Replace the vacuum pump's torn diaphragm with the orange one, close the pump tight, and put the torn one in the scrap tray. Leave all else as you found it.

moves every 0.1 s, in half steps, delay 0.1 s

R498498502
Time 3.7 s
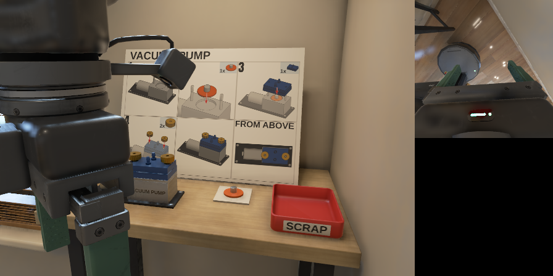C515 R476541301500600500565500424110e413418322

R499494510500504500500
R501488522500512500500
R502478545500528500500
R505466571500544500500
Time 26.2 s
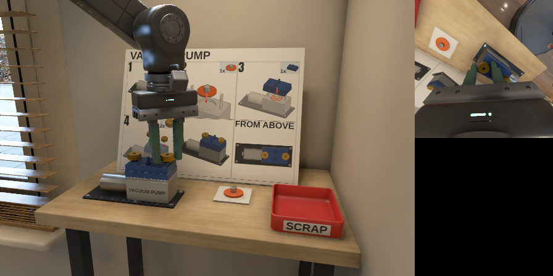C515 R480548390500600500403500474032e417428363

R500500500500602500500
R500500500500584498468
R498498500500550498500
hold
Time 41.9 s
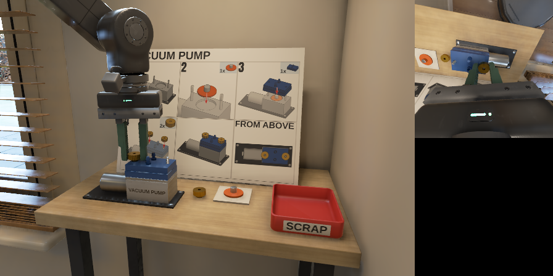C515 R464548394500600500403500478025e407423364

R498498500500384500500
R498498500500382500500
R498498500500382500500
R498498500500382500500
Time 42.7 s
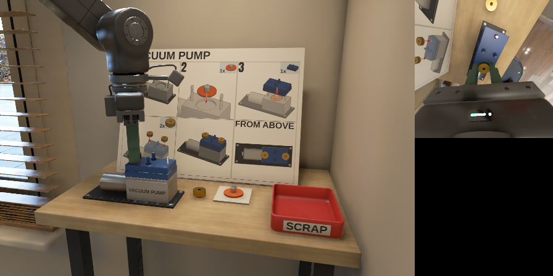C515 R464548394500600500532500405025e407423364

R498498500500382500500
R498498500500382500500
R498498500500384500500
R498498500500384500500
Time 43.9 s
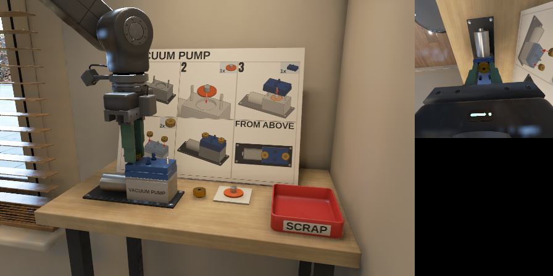C515 R464548394500600500506500600025e407423364

R498498500500450500507
hold
hold
hold
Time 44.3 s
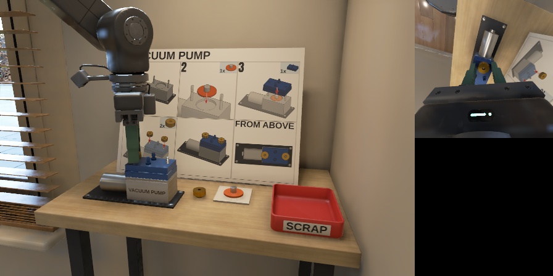C515 R464548394500600500483500599035e407423364

hold
hold
hold
R498498498500534500500
R498498498500572500500
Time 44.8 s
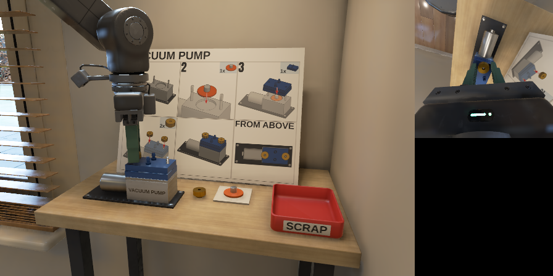C515 R464548394500600500487500599032e407423364

R498498498500598500500
R498500498500612500500
R498500500500616500500
R498498500500616500500
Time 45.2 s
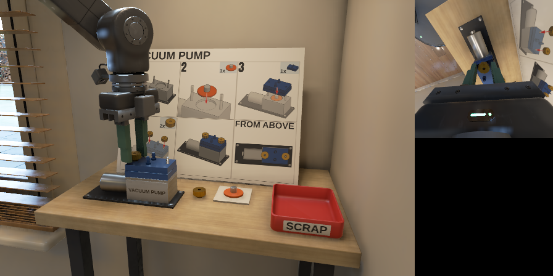C515 R464548394500600500560500580032e407423363

R498498500500616500500
R498498498500618500500
R498498498500618500500
R498498498500618500500
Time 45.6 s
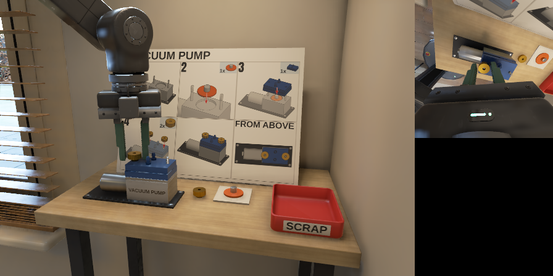C515 R464548394500600500600500492032e407423363

R498500500500618500500
R498500500500616500500
R498498498500616500500
R498498498500618500500
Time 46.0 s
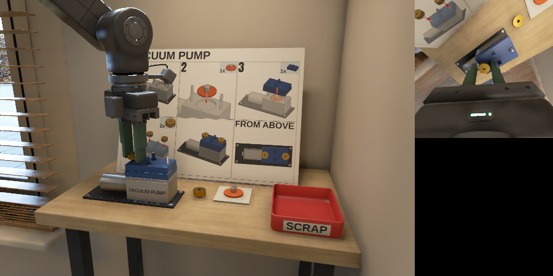C515 R464548394500600500565500424032e407423364

R498498500500618500500
R500498500500616500500
R500498498500616500500
R498498498500618500500
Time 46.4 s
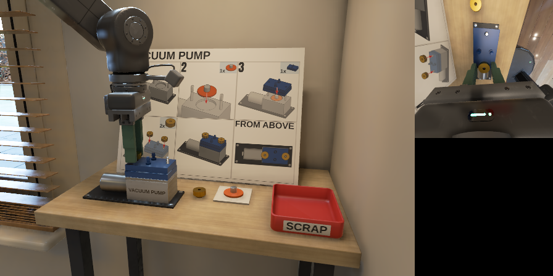C515 R464548394500600500471500404032e407423364

R498498500500618500500
R498498500502618500500
R498500498500618498500
R498500498500614500500
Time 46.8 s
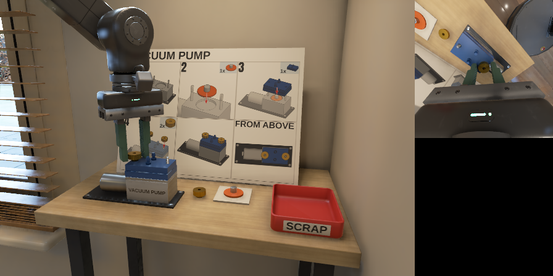C515 R464548394500600500407500464032e407423364

R498498500500602500500
R498498500500584500468
R498498500500548498500
R498498498500516498500
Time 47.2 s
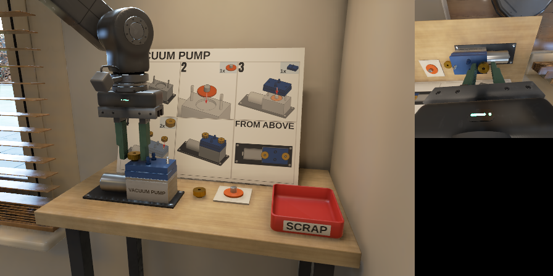C515 R464548394500600500403500523032e407423364

hold
hold
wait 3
R498498498500464500500
R498498498500426500500
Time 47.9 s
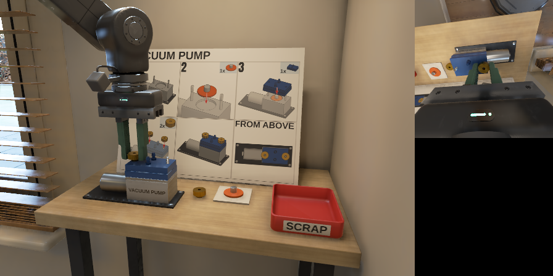C515 R464548394500600500402500521025e407423363

R498498498500404500500
R498498498500390500500
R498498498500384500500
R498498500500382500500
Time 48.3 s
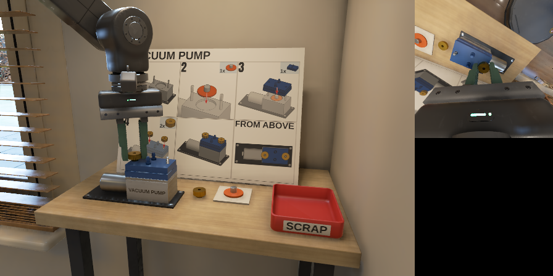C515 R464548394500600500415500447025e407423363

R498498500500382500500
R498498500500384500500
R498498498500384500500
R498498498500382500500
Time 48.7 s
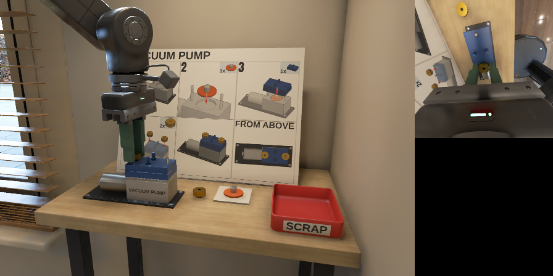C515 R464548394500600500488500401025e407423363

R498498500500382500500
R498498500500382500500
R498498500500382500500
R498498500500382500500
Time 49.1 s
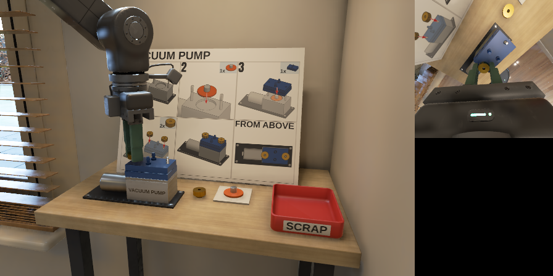C515 R464548394500600500570500429025e407423363

R498498500500384500500
R498498500500384500500
R498498500500382500500
R498498500500382500500
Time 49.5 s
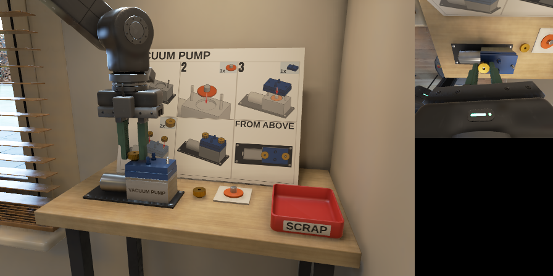C515 R464548394500600500599500510025e407423363

R498498500500382500500
R498498500500382500500
R498498500500382500500
R498498500500386500500
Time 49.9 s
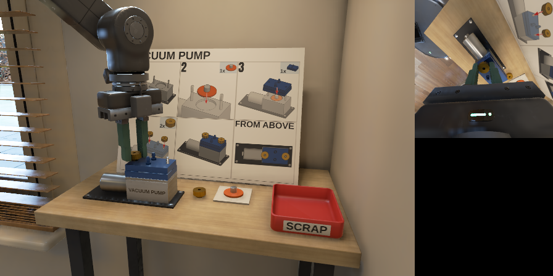C515 R464548394500600500554500584025e407423364

R498498500500398500500
R498498500500416500510
R498498500500450500507
hold
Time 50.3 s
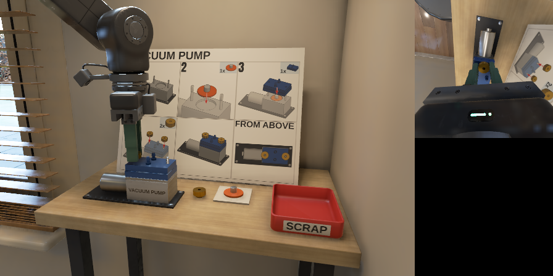C515 R464548394500600500487500599025e407423364

hold
R498500498
hold
hold
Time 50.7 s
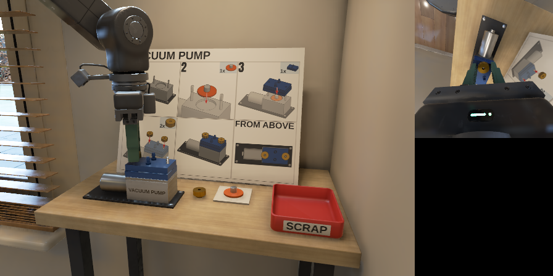C515 R464548394500600500484500599032e407423364

hold
hold
R498498500
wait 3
R498498498502534500500
R498498498502572500500
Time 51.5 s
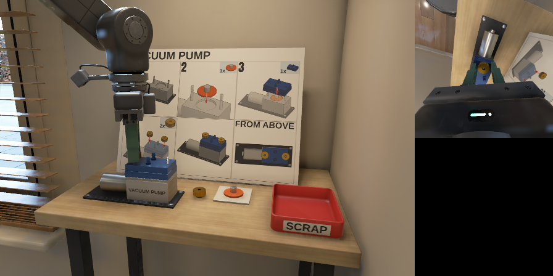C515 R464548394500600500494500600032e407423363

R498498498500598500500
R498500500500610500500
R498500500500616500500
R498498498500618500500
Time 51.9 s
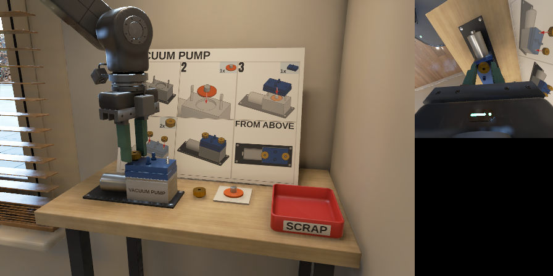C515 R464548394500600500559500581032e407423363

R498498498500618500500
R498498500500616500500
R498498500500616500500
R500500498500618500500
